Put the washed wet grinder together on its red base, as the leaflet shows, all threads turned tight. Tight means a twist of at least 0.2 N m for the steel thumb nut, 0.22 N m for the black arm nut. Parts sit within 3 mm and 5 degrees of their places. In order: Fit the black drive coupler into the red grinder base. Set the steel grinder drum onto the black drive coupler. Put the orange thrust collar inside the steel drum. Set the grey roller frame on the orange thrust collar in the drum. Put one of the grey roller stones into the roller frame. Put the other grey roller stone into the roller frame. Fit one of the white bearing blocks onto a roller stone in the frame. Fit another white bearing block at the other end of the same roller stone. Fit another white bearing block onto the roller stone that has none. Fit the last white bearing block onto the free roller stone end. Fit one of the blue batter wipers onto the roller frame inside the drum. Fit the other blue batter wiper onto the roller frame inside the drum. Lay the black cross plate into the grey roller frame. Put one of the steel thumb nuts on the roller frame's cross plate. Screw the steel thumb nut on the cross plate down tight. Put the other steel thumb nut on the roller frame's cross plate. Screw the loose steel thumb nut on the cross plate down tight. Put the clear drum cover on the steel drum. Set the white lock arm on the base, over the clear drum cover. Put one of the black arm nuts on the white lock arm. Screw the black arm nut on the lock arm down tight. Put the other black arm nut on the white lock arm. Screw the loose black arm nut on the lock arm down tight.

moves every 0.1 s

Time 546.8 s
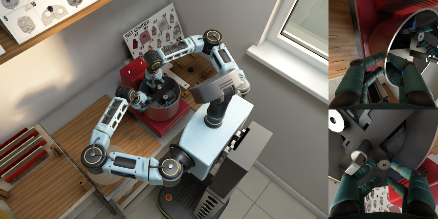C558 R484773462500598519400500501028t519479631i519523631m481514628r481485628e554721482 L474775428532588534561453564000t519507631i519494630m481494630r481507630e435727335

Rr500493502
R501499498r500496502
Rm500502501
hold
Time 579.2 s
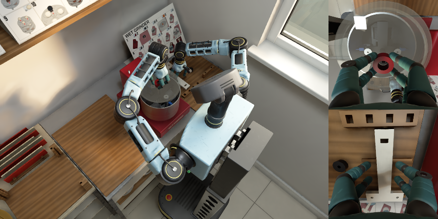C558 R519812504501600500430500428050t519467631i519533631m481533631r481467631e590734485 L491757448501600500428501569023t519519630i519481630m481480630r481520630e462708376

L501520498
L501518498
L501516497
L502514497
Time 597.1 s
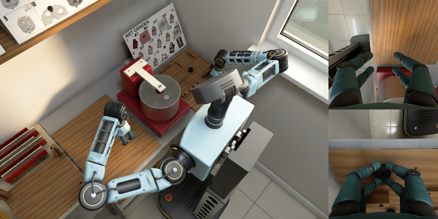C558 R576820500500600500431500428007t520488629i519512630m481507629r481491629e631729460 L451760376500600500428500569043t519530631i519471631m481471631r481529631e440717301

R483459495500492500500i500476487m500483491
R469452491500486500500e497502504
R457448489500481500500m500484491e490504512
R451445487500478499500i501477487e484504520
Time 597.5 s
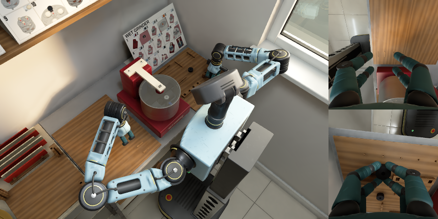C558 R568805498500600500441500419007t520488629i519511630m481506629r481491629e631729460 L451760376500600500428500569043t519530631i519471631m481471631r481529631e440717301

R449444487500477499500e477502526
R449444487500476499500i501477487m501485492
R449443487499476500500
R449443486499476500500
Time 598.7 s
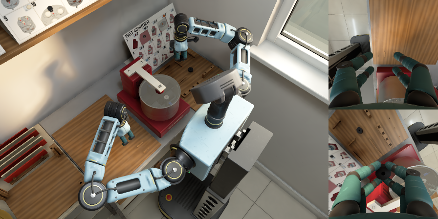C558 R514750485503600500522500403007t520488629i519511630m481506629r481491629e586719485 L451760376499600500428500569043t519530631i519471631m481471631r481529631e440717301

R428487481499467500500e428482496
R426497481499466500500t498513494i501477487m501486493r501518491e430482489
R426501481500466500500i501477487m501486493r501518491e429484482
R425503481500466501500i501477487m501486493r501518491e428489476
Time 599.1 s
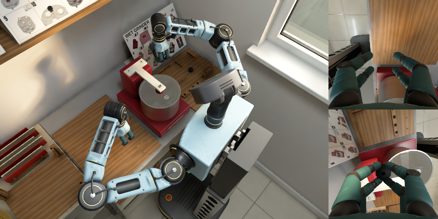C558 R489747479504600500558497418007t519488629i519511630m481507629r481491629e561712483 L451761376500600500428500569043t519530631i519471631m481471631r481529631e440717301

R425504480500466501500i501477487m501486493r501518491
R426504481500466501500i501477487m501486493r501518491
R430504482500467501500i501477487m501486493r501517491
R437505483500470501500i501477487m501486493r501517491
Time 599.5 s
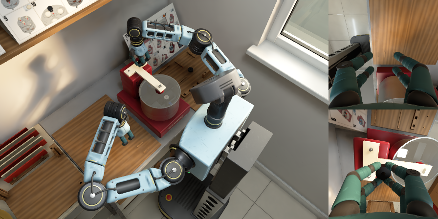C558 R464748473505600500585495447007t519488629i519511630m481507629r481491629e536711470 L451761376500600500428500569043t519530631i519471631m481471631r481529631e440717301

R454510487501478501500i501477487m501486493r501517491
R471515491501486502500i501477487m501486493r501517491
R487513496i501477487m501486493r501517491
Ri501477487m501486493r501517491
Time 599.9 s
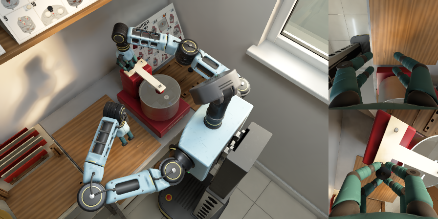C558 R451752470505600500594495466007t519488629i519511630m481507629r481491629e523713457 L451761375500600500428500569043t519530631i519471631m481471631r481529631e440717301

Ri501477487m501487493r501517491
Ri501477487m502487493r501517491
Ri501477487m502487493r501517491
Ri501477487m502486493r501517491
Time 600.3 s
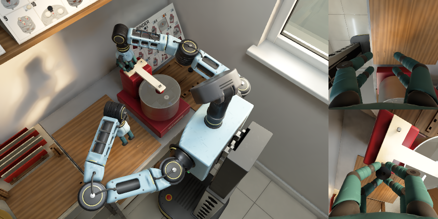C558 R450753470504600501594496466007t519488629i519511630m481507629r481491629e523713457 L451761376500600500428500569043t519530631i519471631m481471631r481529631e440717301

Ri501477487m502486493r502517491
Ri501477486m502486493r502517491
R504500501i501477486m502486493r502517491
R505500500i501477486m502486493r502517491
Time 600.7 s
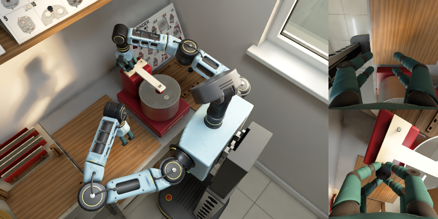C558 R451753470504600501594497466007t519488629i519511630m481507629r481491629e523713458 L451761375500600500428500569043t519530631i519471631m481471631r481529631e440717301

Ri501476486m502486493r502518490
Ri501476486m502485493r502518490
R503499500t499514494i501476486m502485493r502518490
Ri501476486m502485493r502518490
Ri501476486m502485493r502518490
R502500501i502476486m502486493r502518490
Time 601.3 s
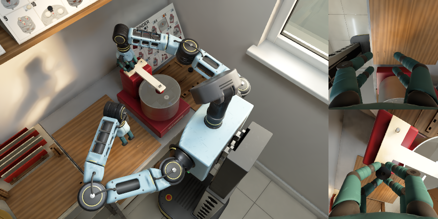C558 R451753470504600501594497466007t519488629i519511630m481507629r481491629e524713459 L451761375500600500428500569043t519530631i519471631m481471631r481529631e440717301

R501503502499500501500i502476486m502486493r502517490
R501505503498500501500i502476487m502486494r502517491
Ri502477487m502486494r502517491
R502502502i502477487m502486494r502517491
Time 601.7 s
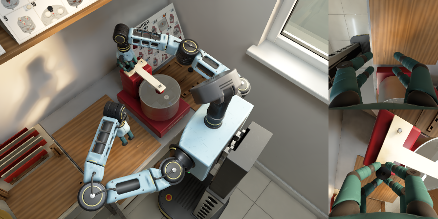C558 R451754471503600499594497466007t519488629i519511630m481507629r481491629e524714459 L451761376500600500428500569043t519530631i519471631m481471631r481529631e440717301

Rt499513494i502477487m502486493r502517491
Ri502477487m502487493r502517491
Ri502477487m502487493r502516491
Ri502477487m502487493r502517491
R502501499i502477486m502486493r502517491
R502503499t499514494i502476486m502486493r502517491
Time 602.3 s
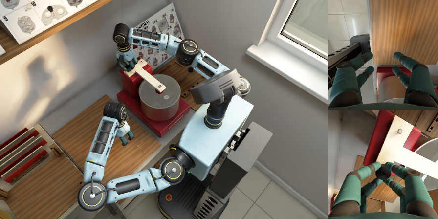C558 R451755471503600499594497466007t519488629i519511630m481507629r481491629e524714459 L451761375500600500428500569043t519530631i519471631m481471631r481529631e440717301

R502505499i502476486m502486493r502517491
R503505500i502476486m502486493r502517491
R503505500i502476486m502486493r502517491
R503504500i502476486m502486493r502517491
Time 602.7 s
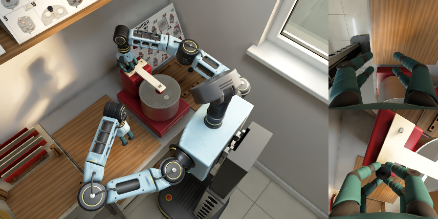C558 R451756471503600499594497466007t519488629i519511630m481507629r481491629e524715460 L451761375500600500428500569043t519530631i519471631m481471631r481529631e440717301

R502504500i502476487m502486494r502517491
R502504500i502476487m502486494r502517491
Ri502476487m502487494r502517491
Ri502477487m502487494r502517491
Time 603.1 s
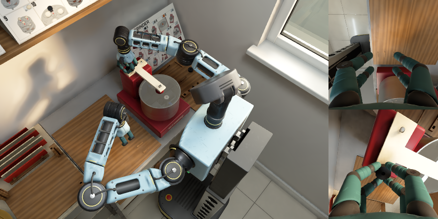C558 R451758471503600499594497466007t519488630i519511630m481507629r481491629e524716460 L451761375500600500428500569043t519530631i519471631m481471631r481529631e440717301

Rt499513494i502477487m502487494r502517491
Ri502477487m502487494r502516492
Ri502477487m502488494r502516492
Ri502477487m502488494r502516492
R503501500499504501500i502477487m502488494r502516491
R503501500499515501500i502477487m502488494r502516491
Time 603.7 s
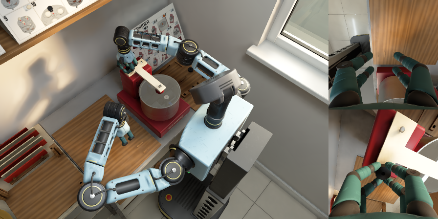C558 R451758471503600499594497465007t519488630i519511630m481507629r481491629e524716460 L451761375500600500428500569043t519530631i519471631m481471631r481529631e440717301

R503502501500527500500i502477487m502487494r502516491
R502502501500534500500t499514494i502477487m502487494r502517491e499499498
R502503501500532500500i502477487m502487494r502517491
R503502501500522500500i502476486m502487494r502517491
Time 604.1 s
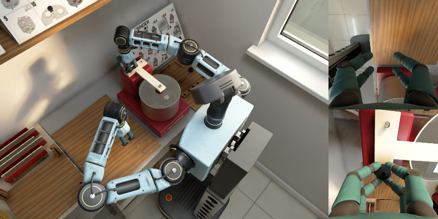C558 R450758471502600498575498434007t519488629i519511630m481507629r481491629e525715460 L451761375500600500428500569043t519530631i519471631m481471631r481529631e440717301

Ri502476486m502487493r502517491
Ri502477487m502487494r502517491
Ri502477487m502487494r502517491
Ri502476486m502487494r502517491
Ri502476486m502487494r502517491
R503501501i502476487m502487494r502517491
R503499501i502476487m502487494r502517491
R503497501i502476486m502487494r502517491
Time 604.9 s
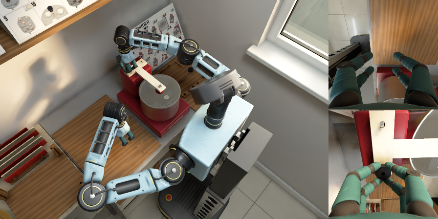C558 R450758471502600498571497430007t519488629i519511630m481507629r481491629e525715460 L451761375500600500428500569043t519530631i519471631m481471631r481529631e440717301

R503495501i502476486m502487494r502517491
Rt499514493i502476486m502487493r502517491
R503495500i502476486m502487493r502517491
Ri502476486m502487493r502516491
Ri502476486m502486493r502517491
Rt499515493i502476486m502486493r502517491
Ri502476485m502485493r502517491
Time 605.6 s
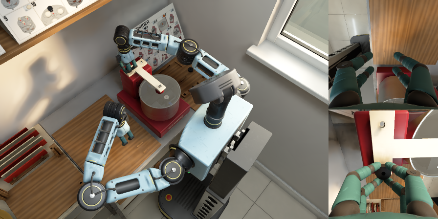C558 R450758471502600498571497430007t519488629i519511630m481508629r481492629e525715460 L451761376500600500428500569043t519530631i519471631m481471631r481529631e440717301

R503496500i502476485m502485493r502517491
R503499500i502476486m502486493r502517491
R503501500i502476486m502486493r502517491
Rt499514494i502476486m502486493r502517491
Ri502476486m502486493r502517491
Ri502476486m502486493r502517491
Ri502476485m502486493r502517491
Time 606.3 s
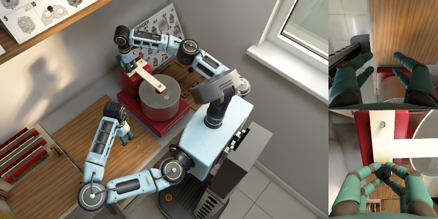C558 R450758471502600498571497430007t519488629i519511630m481508629r481492629e525715460 L451761375500600500428500569043t519530631i519471631m481471631r481529631e440717301

Ri502476486m502486494r502516491
R503501501500501500500t499513494i502477487m502487494r502516492
R503500501500516500500t499511495i502480489m502491496r502512494
R503500502500537500500t499509496i502482490m502494497r502510495
R503500502500556500500t499508497i502484492m502495498r502508496
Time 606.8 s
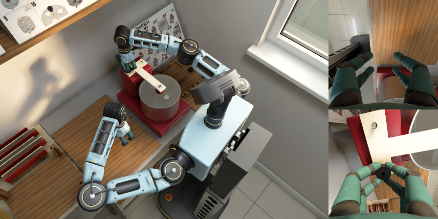C558 R450758471502600498552497415007t519488629i519511630m481508629r481491629e525716461 L451761375500600500428500569043t519530631i519471631m481471631r481529631e440717301

R503500502501565501500i502485492m502495498r502507497e504498504
R504500502501568500500t499508497i502485492m502494498r502507497
R504500502501568500500i502485493m502495498r502506497
R504499502500568500500i502485493m502494498r502506497
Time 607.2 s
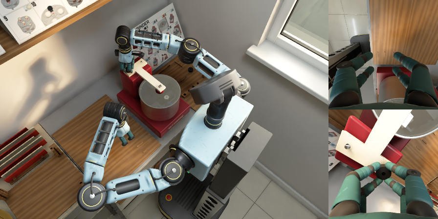C558 R450758471500600499476499403008t518488630i519512630m481509630r481491629e526715462 L451761375500600500428500569043t519530631i519471631m481471631r481529631e440717301

R504499502500568500500i502485493m502494498r502506497e501498501
R504499501500568500500i502485493m502494498r502506497e501497500
R504499501500568499500t499507497i502485493m502494498r502506497e500497498
R504499501500568499500i502485493m502494498r502506497e499498498
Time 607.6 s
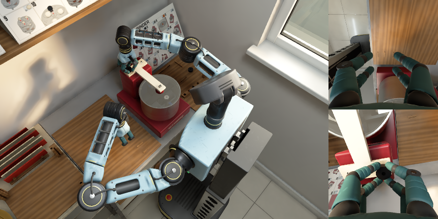C558 R451758472499600499414499449008t518487629i519512630m481509630r481491629e527714463 L451761375500600500428500569043t519530631i519471631m481471631r481529631e440717301

R504499500500568499500i502485493m502494498r502506497
R504499500500569499500i502485493m502494498r502506497
R504498500500569500500i502485493m502494498r502506497
R503498501500568500500i502485493m502494498r502506497
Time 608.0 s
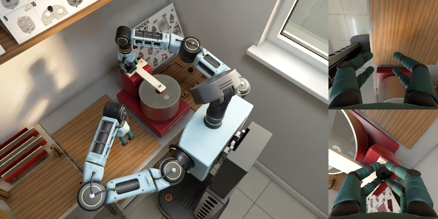C558 R451758471500600500404500526008t518487630i519512630m481509630r481491629e527714463 L451761375500600500428500569043t519530631i519471631m481471631r481529631e440716301

R503499501500568500500t500508497i502485493m502494498r502506497e499497497
R503499501500568500500i502485493m502494498r502506497
R503499501500568500500i502485492m502495498r502507497
R503499501500568500500i502485493m502495499r502507497
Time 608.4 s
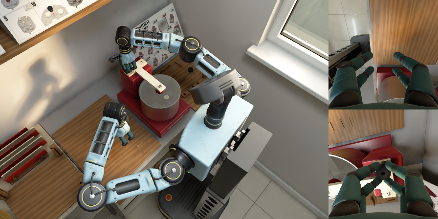C558 R451758471500600500451500587008t519487630i519511629m481508629r481491630e527713462 L451761375500600500428500569043t519530631i519471631m481471631r481529631e440717301

R503499501500568500500i502485493m502496499r502508497
R503499501500568501500i502485493m502496499r502508497e498497499
R503499501500568501500i502486493m502496498r502508496
R503499501500568501500i502487494m502497499r502507497
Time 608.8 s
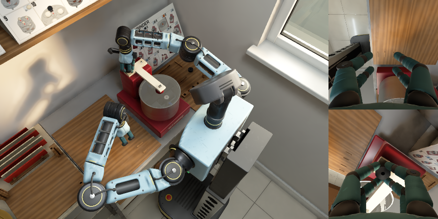C558 R451758471500600500528500596008t519487630i519511629m481507629r481490630e527713462 L451761375500600500428500569043t519530631i519471631m481471631r481529631e440717301

R503499501500569500500t499508497i502487494m502497499r502507497
R503499502500569500500i502488494m502498499r502507497
R503499502500568500500t499507497i502489495m501498499r502506497e498497497
R503499502500558500500t500503499i501495498m501499500r501503499
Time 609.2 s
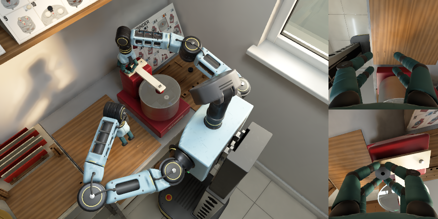C558 R451758471500600500588500547008t519486630i519510629m481508629r481490630e527713462 L451761375500600500428500569043t519530631i519471631m481471631r481529631e440717301

R503499502500543500500t501500500i500501500m500501500r500499500
R503499502501509500500t500498500i500503500m500502500r500498500
R503499503501471500500t500496500i500505500m500505500r500496500
R502499503500442500500t499493500i500509501m500513501r500490500
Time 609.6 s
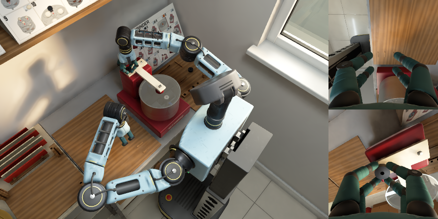C558 R451758471500600500590500544016t519482630i519514630m481510629r481486630e527712462 L451760375500600500428500569043t519530631i519471631m481471631r481529631e440717301

R502499502500429500500t499492500i500510501m500516501r500488500e498500498
R502500501500425500500t500495500i500507501r500489500
R502499499500424501500t500500501m500505501r500494501
R502499499500424501500r500500501
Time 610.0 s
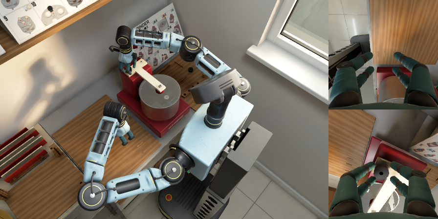C558 R451758472500600500523500597029t519477631i519522631m481524631r481475631e527712462 L451761376500600500428500569043t519530631i519471631m481471631r481529631e440717301

R502499499500424500500
R502500500500425500500m500499500e497502498
R502500500500425500500
R502500500500425500500r500501500
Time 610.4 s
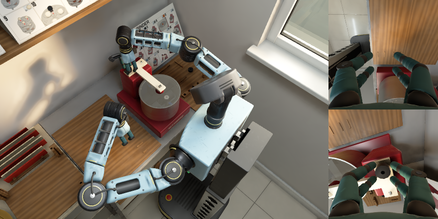C558 R451758472500600500448500585028t518478631i519522631m481523631r481477631e527713463 L451761376500600500428500569043t519530631i519471631m481471631r481529631e440717301

R502500500500424500500
R502500500500424500500e497502498
R502499500500424500500
R502499500500425500500
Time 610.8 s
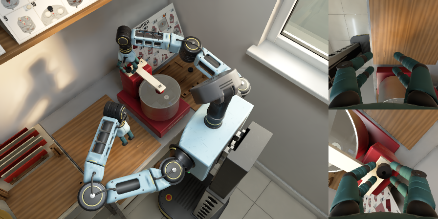C558 R451758472500600500400500501028t518478631i519522631m481523631r481477631e527714463 L451761376500600500428500569043t519530631i519471631m481471631r481529631e440717301

R502499499500425500500
R502500499500425500500e497500497
R502500499500424500500
R502499500500424500500
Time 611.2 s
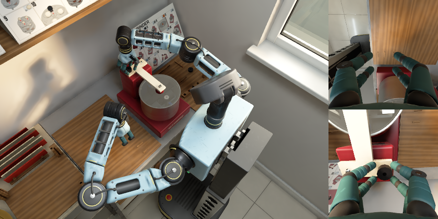C558 R451758472500600500436500423028t518478631i519522631m481523631r481477631e527714463 L451761375500600500428500569043t519530631i519471631m481471631r481529631e440717301

R502499500500424500500t500503500i500498500m500498500r500503500
R502499500501425500500t500505500i500496500m500495500r500505500
R502500500501425500500t500506500i500494500r500506500e498500498
R502500500500425500500t500506500i500496500m500495500r500506500
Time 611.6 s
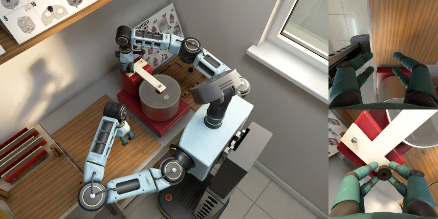C558 R451758472500600500520500402019t518483631i519518631m481519631r481482631e527715463 L451761376500600500428500569043t519530631i519471631m481471631r481529631e440717301

R502500500500424500500t500505500i500496500m500501500r500506500
R502499500500424500500i500496501m500501500r500504500
R502499499500426501500t500501499i500499500m500498499r500502499e498499499
R502500499500460500500t500504498i500495498m500492498r500508497
